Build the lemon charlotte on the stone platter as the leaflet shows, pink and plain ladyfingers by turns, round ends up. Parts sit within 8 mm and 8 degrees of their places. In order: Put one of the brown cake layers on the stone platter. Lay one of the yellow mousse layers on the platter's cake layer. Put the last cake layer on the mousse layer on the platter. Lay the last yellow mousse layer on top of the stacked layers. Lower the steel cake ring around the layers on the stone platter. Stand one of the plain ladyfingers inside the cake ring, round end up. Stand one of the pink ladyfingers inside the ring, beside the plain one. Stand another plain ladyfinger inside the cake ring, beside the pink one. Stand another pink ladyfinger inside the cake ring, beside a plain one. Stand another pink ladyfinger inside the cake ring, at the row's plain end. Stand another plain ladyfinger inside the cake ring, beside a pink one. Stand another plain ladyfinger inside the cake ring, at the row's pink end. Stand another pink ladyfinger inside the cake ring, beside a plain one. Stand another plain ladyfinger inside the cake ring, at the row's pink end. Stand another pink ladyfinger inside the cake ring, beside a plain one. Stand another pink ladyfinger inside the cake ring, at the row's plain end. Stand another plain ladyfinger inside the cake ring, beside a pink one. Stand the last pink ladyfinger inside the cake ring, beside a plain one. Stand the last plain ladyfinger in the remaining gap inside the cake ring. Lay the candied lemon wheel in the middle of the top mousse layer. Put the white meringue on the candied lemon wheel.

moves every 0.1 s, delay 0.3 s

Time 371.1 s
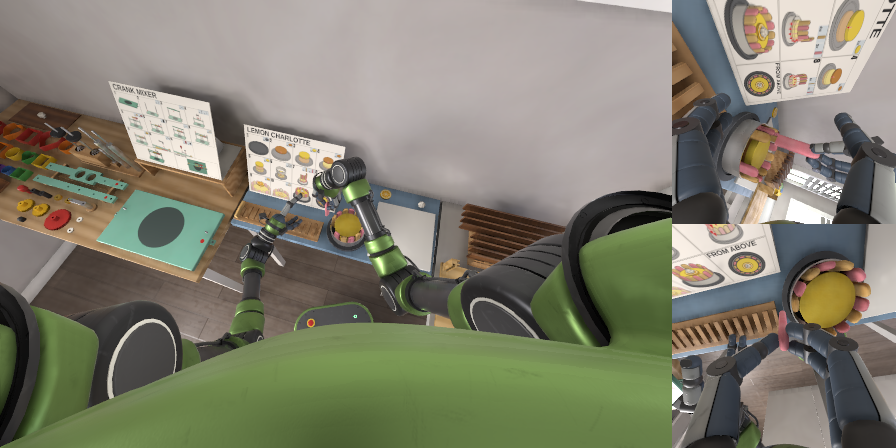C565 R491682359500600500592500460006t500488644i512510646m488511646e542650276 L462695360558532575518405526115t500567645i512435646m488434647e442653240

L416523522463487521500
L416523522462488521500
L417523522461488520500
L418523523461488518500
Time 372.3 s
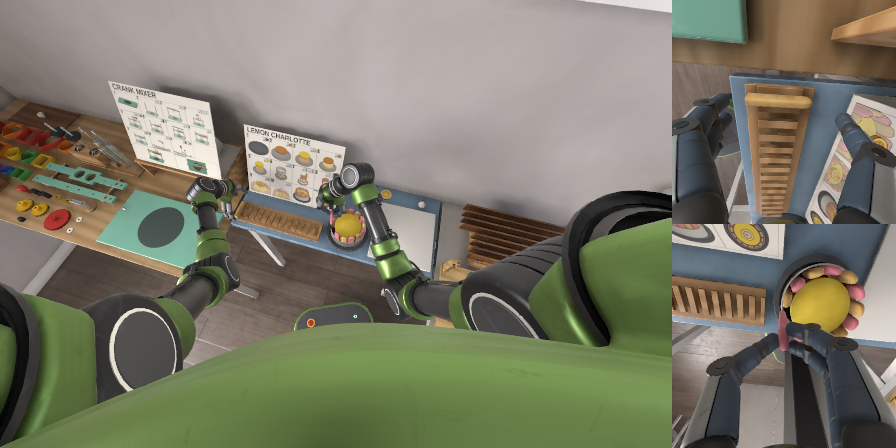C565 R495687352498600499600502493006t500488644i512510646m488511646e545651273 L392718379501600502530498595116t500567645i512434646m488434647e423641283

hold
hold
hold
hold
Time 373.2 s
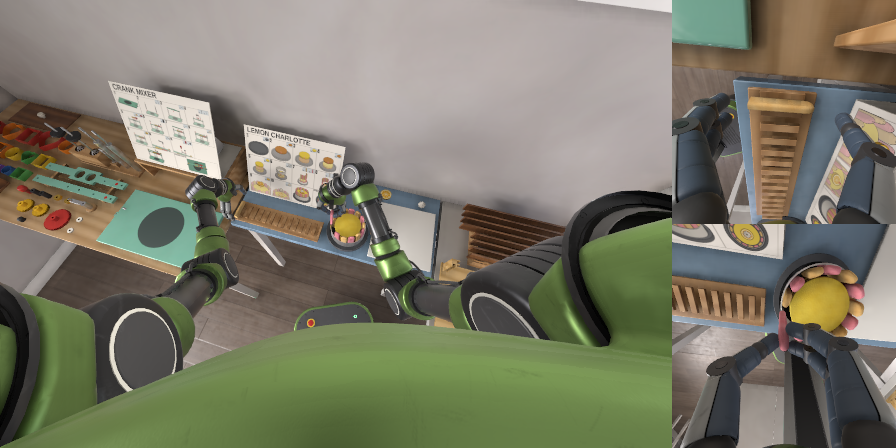C565 R495686352498600499600502493006t500488644i512510646m488511646e545651273 L391718379500600500530500595116t500567645i512434646m488434647e422640286

R501502499500499498500 L501502499t500491500i500509500m500508500
R500504499500498497500 L501506499t500487500i500513500m500512500
R500510499500497497500 L501511499t500488500i500512500m500512500
R500515499500497497500 L501515499t500488500i500512500m500512500
R501520499 L501515499t500495500i500506500m500505500
R502523499500498498500 L501513499t500495500i500505500m500505500
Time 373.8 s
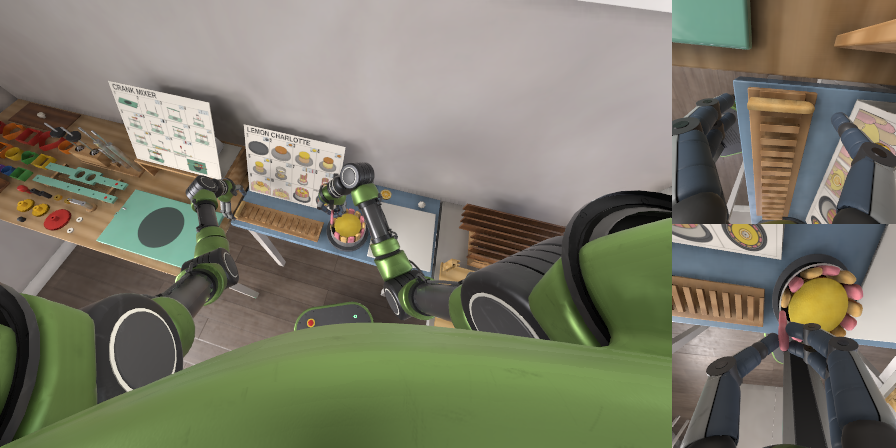C565 R496687352500600499600500494006t500488644i512510646m488511646e544651273 L391719379500600500530500595103t500560645i512441646m488440647e421640286

R503525498 Lm500502500
R503526498 Lt500496500i500503500m500503500
R502528498 Lt500498500i500501500m500501500
R501530499 Lt500496500i500503500m500503500
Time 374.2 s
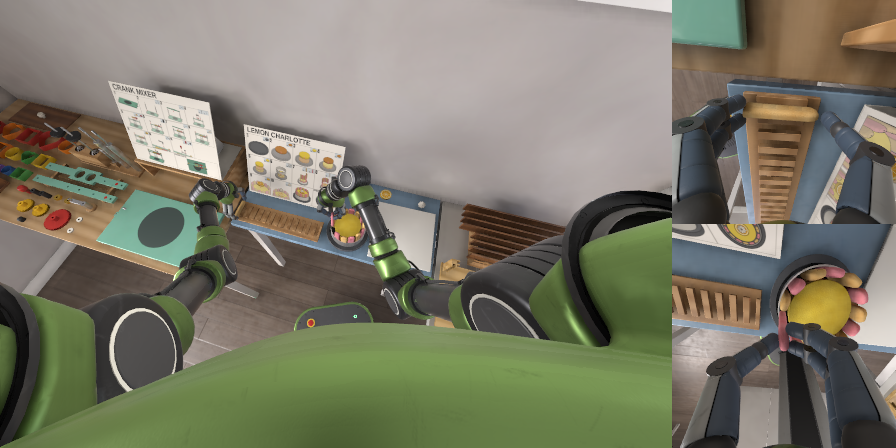C565 R495692352502600499600497496006t500488644i512510646m488511646e544651273 L392723379500600500530500595083t500551645i512451646m488450647e421639287

R500529499
R500525500 Lt500496500i500504500m500504500
R500518499 Lt500496500
R500511499
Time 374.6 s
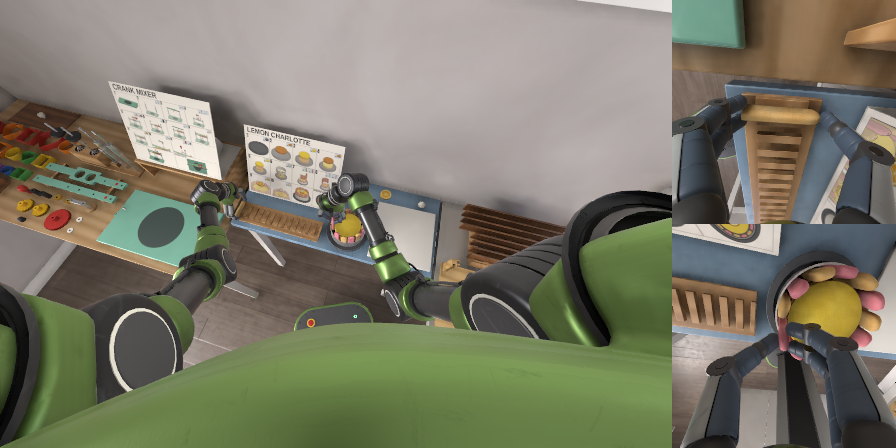C565 R496701352503600498600497497006t500488644i512510646m488511646e545651273 L392724379500600500530500595080t500549645i512452646m488451646e421639288

Lt500497500i500502500m500503500
Lt500498500i500501500m500502500
hold
hold
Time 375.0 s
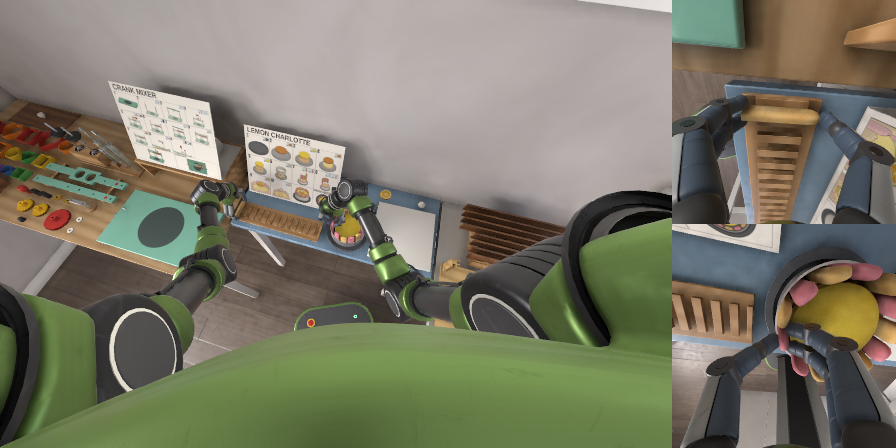C565 R496707352503600498600497497006t500488644i512510646m488511646e545651272 L392724379500600500530500595079t500548645i512454646m488451646e421639288

R501499500t500505498i500494498m500495498 L500495499t500499500
Rt500499500i500499500m500499500 L502489498
Rt500498500i500502500m500502500 L510481495505501498500m500501500
R501498499t500498500i500503500m500503500 L523475490511503496500i500500501
R501491499500501500500t500497500i500504500m500504500 L542472482521506493500
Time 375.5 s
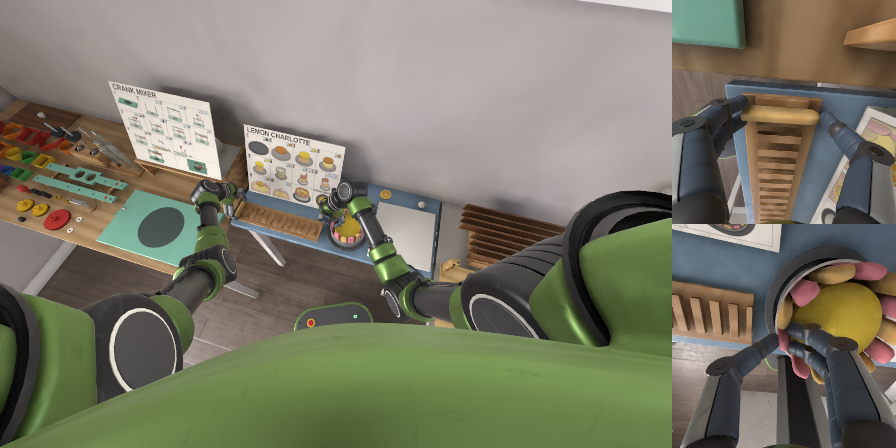C565 R496708352503600498600497497006t500487644i512511646m488511646e545651272 L392724379500600500530500595079t500549645i512454646m488451646e421639288

R499482500500503500500t500492500i500510500m500509500 L558470475530508490500i500501500
R494467504501513501500t500491501i500511500m500510500 L570470469536510486500t500497500m500503500
R488453510501524501500 L576470467539511484500t500496500i500503499m500504500
R481442517501538502500m500505500 L578471467540512482500
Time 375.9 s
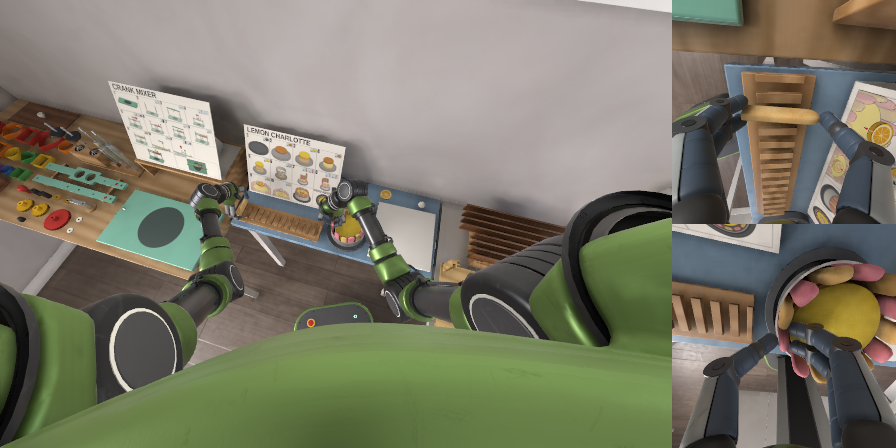C565 R496707352503600498600497497013t500484645i512514647m488514646e545651272 L399717376505599513533486593080t500549645i512453647m488451646e425644278

R475438522502548502500t500498500 L578471468540512480500i500502500
R476445521502546502500 L578472469540512479500t500498500i500501500m500503500
R479456517502538502500 L577472469540511477500m500502500
R486472510502525502500 L577473469539511476500
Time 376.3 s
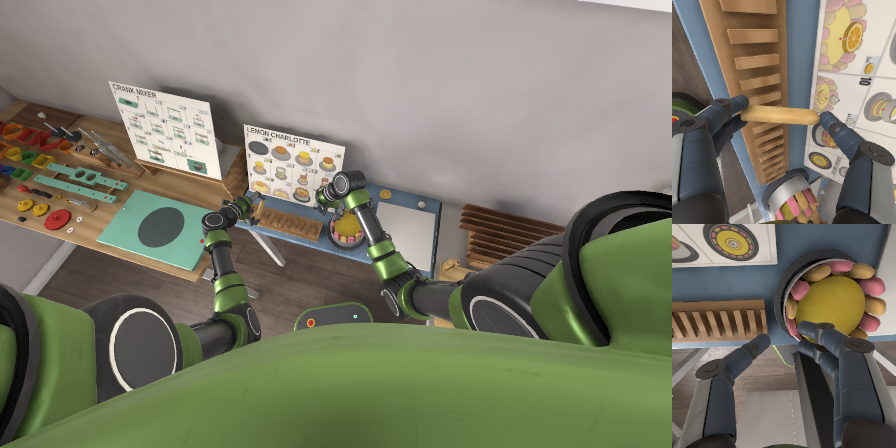C565 R493696355502600499597497477030t500476645i512523647m488523647e543651274 L419709369521588543538452579079t500548645i512454646m488451646e436652254

R493485504 L577473469538510475500
L576473471537510474500
R500497500500502500500 L574474474535510474500
L568479484529508477500t500499500
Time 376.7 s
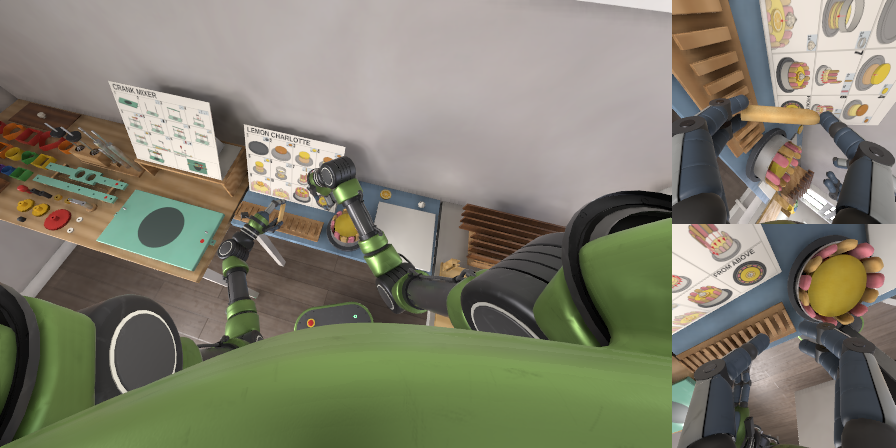C565 R486681361500600500577500437032t500475645i512524647m488524647e540650278 L447699359548552571529415543079t500548645i512454646m488451646e443653238

L560484497523506482500
L549490511514504488500i500500501
L540495521
L530497522
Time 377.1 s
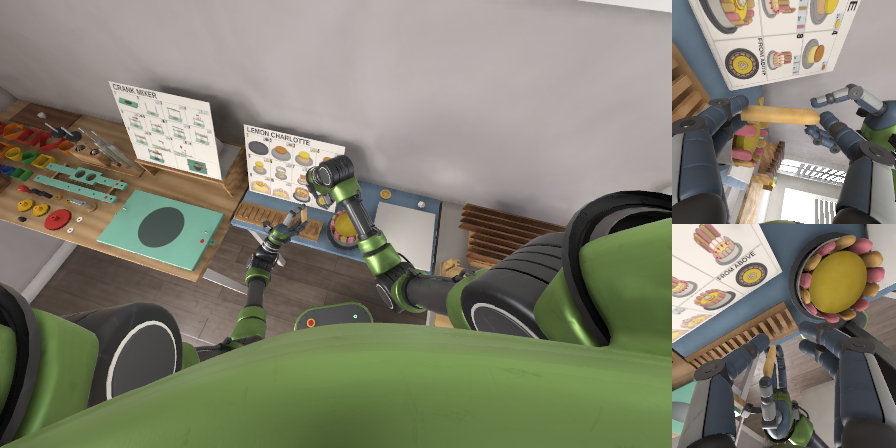C565 R485680362500600500576500434032t500475645i512524647m488524647e539650278 L469691352564512576508401509079t500548645i512454646m488451646e442653237

L521498518501501499500i500501500
L513499511
Lt500498501
hold
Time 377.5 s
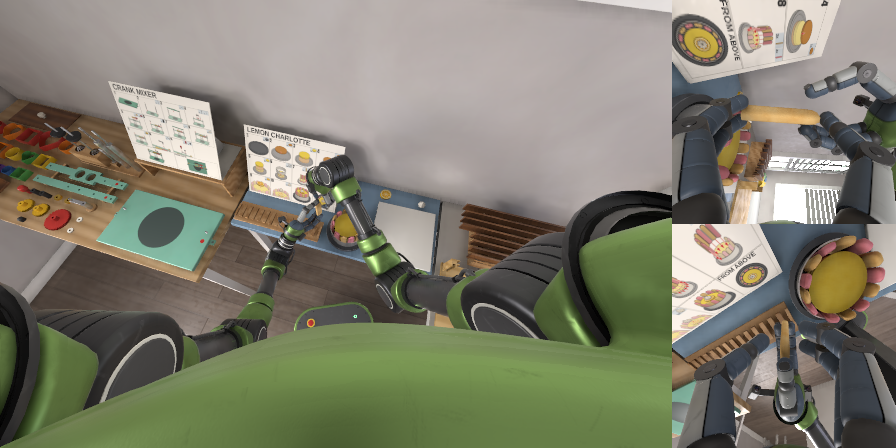C565 R485680362500600500575500434032t500475645i512524647m488524647e539650278 L481689357566500575500400500079t500549645i512453647m488451646e441653247

hold
Lt500496500i500502500m500504501
hold
Lt500496500
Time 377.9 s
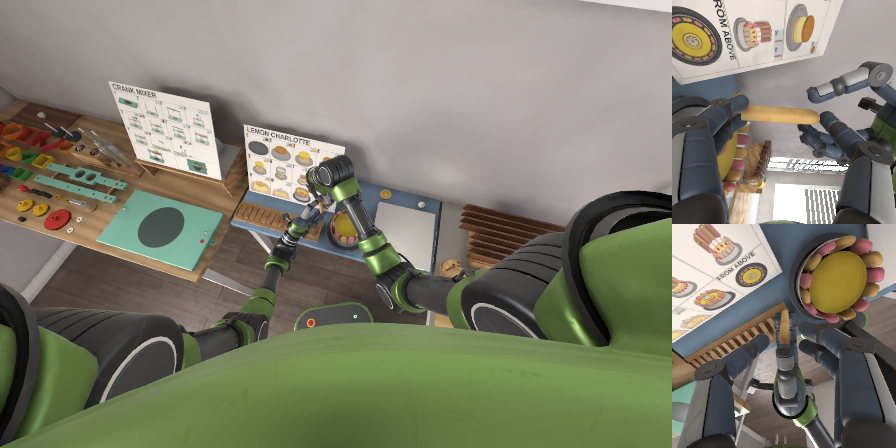C565 R485680362500600500576500434032t500475645i512524647m488524647e539650278 L484689360566499575499400500079t500549646i512454647m488451646e442652251

Li500503500m500505500
hold
hold
hold
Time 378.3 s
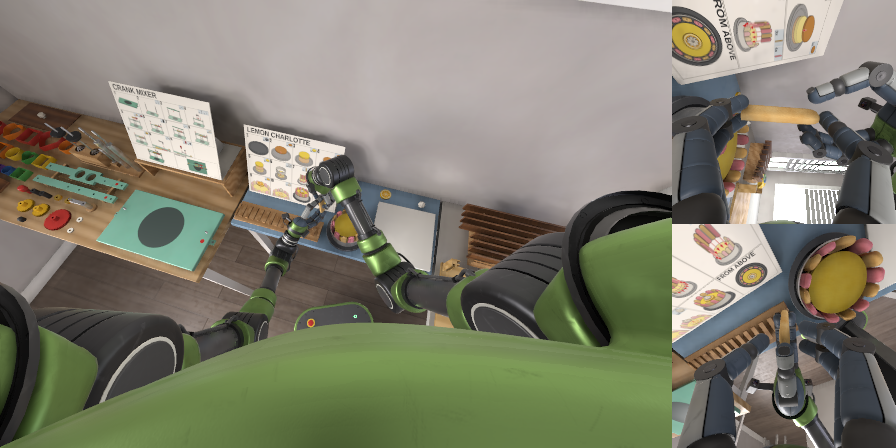C565 R485680362500600500576500434032t500475645i512524647m488524647e539650278 L484689360567499575499400500078t500548646i512454647m488451647e442652251

hold
L499500499
hold
hold
L500499499
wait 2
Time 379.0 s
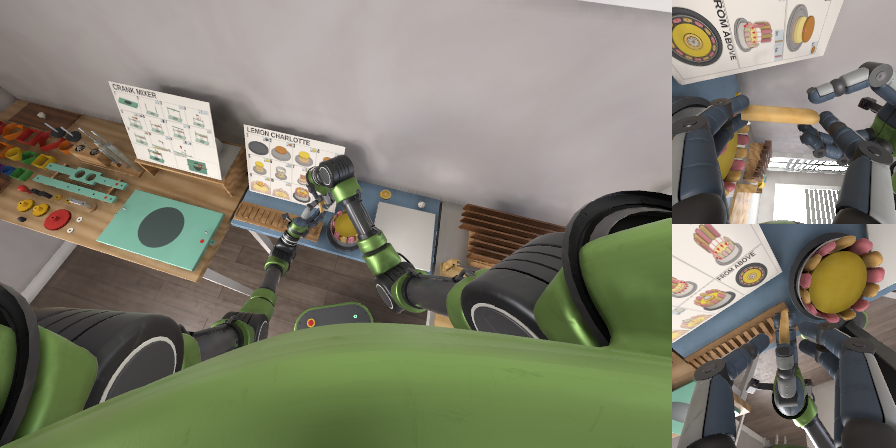C565 R485680362500600500576500434032t500475645i512524647m488524647e539650278 L484689360567499575499400500078t500548646i512454647m488452647e442652251

hold
R500500498t500505500i500495500m500495500
R500501498
Ri500495500m500495500
Rt500505500i500495500m500495500
R500500499t500504500i500495500m500495500
Rt500504500i500495500m500495500
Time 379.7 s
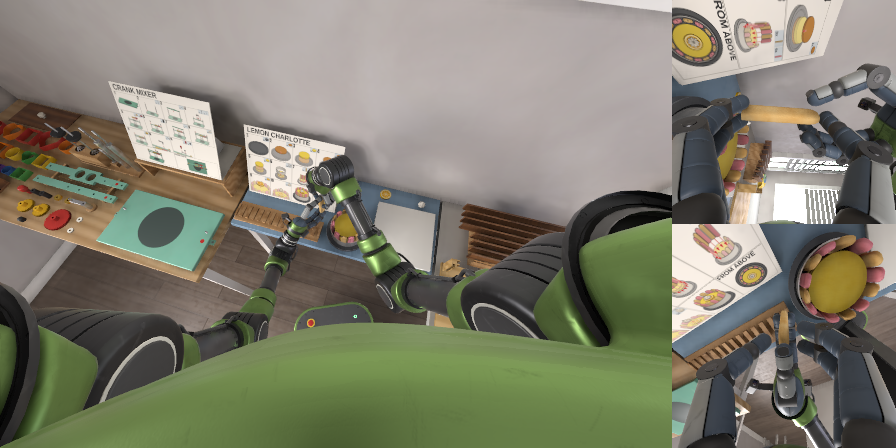C565 R485680361500600500576500434026t500478645i512521647m488521647e539650278 L483689360567499575499400500078t500548646i512454647m488452647e442652251

Rt500505500i500495500m500495500
Ri500495500m500495500
Rt500505500i500495500m500495500
Rt500500501i500494500m500495500
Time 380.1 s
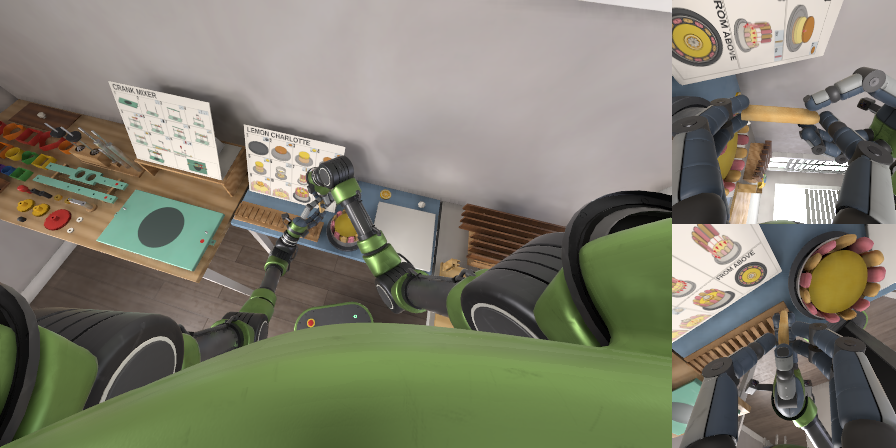C565 R485680361500600500576500434017t500483645i512516647m488516647e539650278 L483689360567499575499400500078t500548646i512454647m488452647e442652251

Rt500502499i500498499m500498499
Rt500507496i500495497m500495497
Rt500513494i500492496m500492496
Rt500513494i500491496m500491496
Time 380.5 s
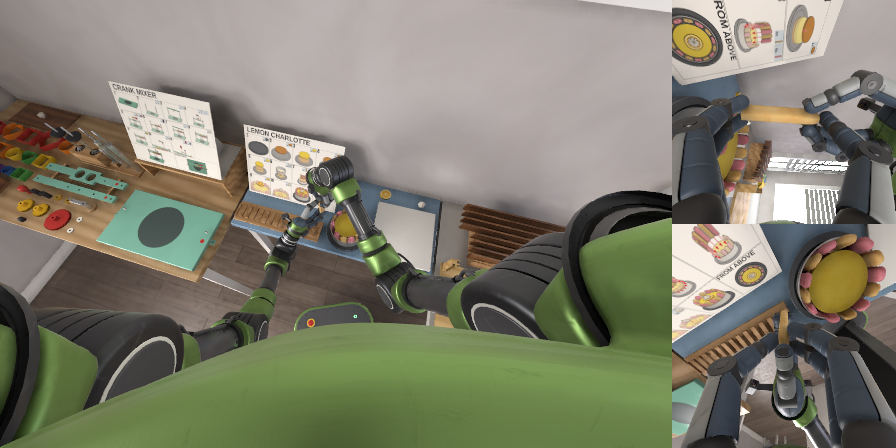C565 R485680361500600500576500434009t500486646i512512647m488512647e539650278 L483689360566499575499400500078t500548646i512454647m488452647e442652251

Ri500491496
Rt500511495m500491496
Lt500497500i500501500m500503500
Lt500499500m500501500
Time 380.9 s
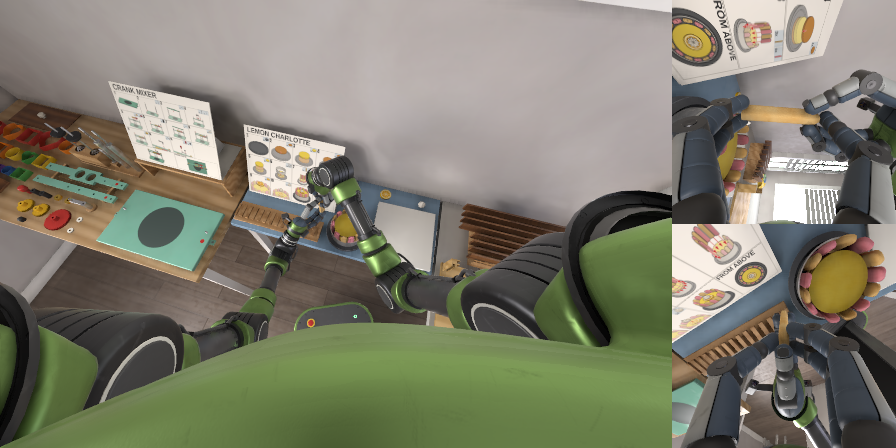C565 R485680361500600500576500434006t500488644i512511646m488511646e539650278 L483689360567499575500400499078t500548646i512454647m488452647e442652251

L499499497t500501500i500499500m500499500
L495499493t500502500i500497500m500498500
R502499500500499500500 L490500487t500503500i500496500m500496500
R506500500500495500500 L480500477t500504500i500495500m500495500
R510500499500488500500 L470501470t500512500i500486500m500488500
R515502490500473500500 L460504475t500516500i500483500m500485500
R518503479500458500500 L454509486m500489500
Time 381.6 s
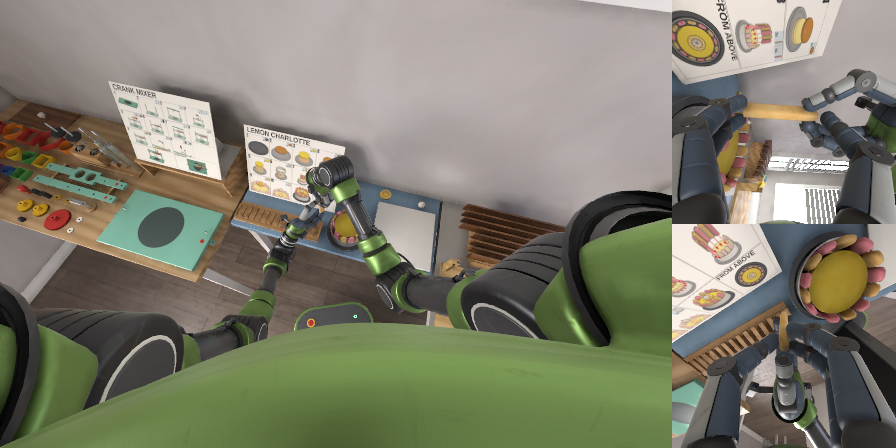C565 R485680361500600500576500435006t500488644i512511646m488511646e539650278 L482689358566499575500400500084t500551646i512452647m488449647e442653249

R520505470500446501500 L457512501i500493499
R520506466500439501500 L464512511
R519508466499439502500 L477509511
R517510468499443501500
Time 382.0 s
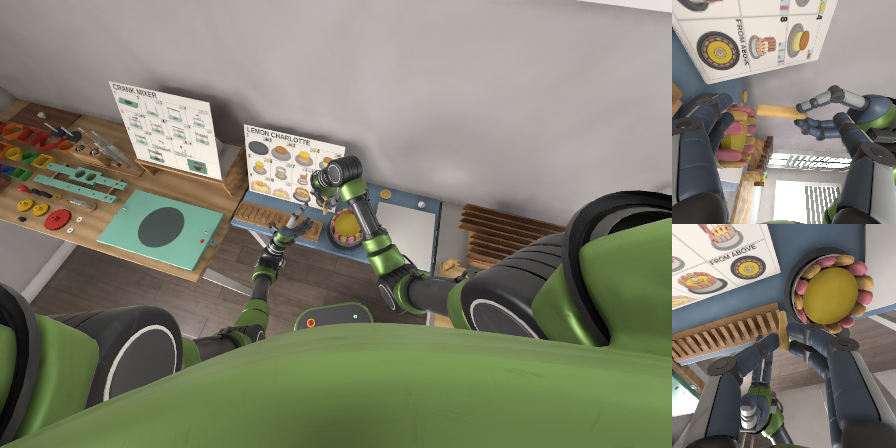C565 R490681359501600500591499459006t500488644i512511646m488511646e541650277 L470691352567499575500400500114t500566646i512435647m488435647e441653244

R512511475499457501500
R508512482499471501500
R505509489 L500499499
hold
